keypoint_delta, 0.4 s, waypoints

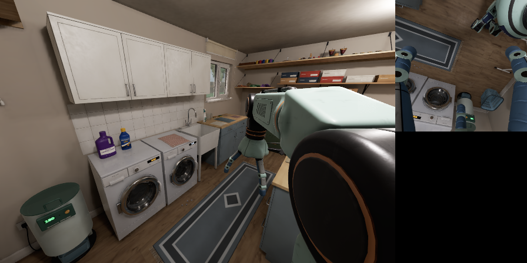R 187 309 403, 0 100 0, -79 0 -62, 142, tips 0 -82 147, 71 41 147, -71 41 147. Base. Head -38 19. Camera 715, 0 33 94, 100 0 0

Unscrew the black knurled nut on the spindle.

R499500502500501499500501499 B622501423
